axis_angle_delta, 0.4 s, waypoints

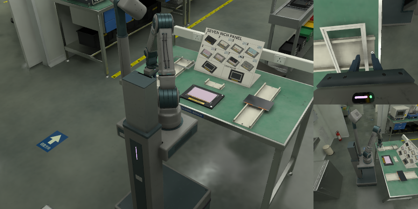R 329 331 34, -1 -1 -100, -100 -3 1, 34. Base. Camera -1066 -863 1218, 62 51 -60, 62 -78 -3

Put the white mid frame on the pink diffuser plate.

position: 0.0 0.0 0.0; rotation: -0.71 -0.71 -0.01 0.5; gripper: 0.4
